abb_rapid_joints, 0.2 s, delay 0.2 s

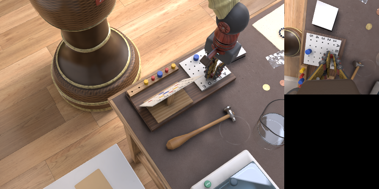R joints -2 46 24 69 0 41 -89, 722 25 59, 0 -1 -100, 100 2 0, 9. Torso joints 252. Camera 934 -499 970, -33 30 -90, 73 69 -3
MoveAbsJ [-2.2,46.0,24.3,68.6,-0.5,41.0,-88.9], vmax, fine, tool0;
g_MoveTo 9.3;
Set_torso [251.9];

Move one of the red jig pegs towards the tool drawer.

MoveAbsJ [-2.2,46.3,24.3,68.4,-0.6,40.9,-88.8], vmax, fine, tool0;
g_MoveTo 16.4;
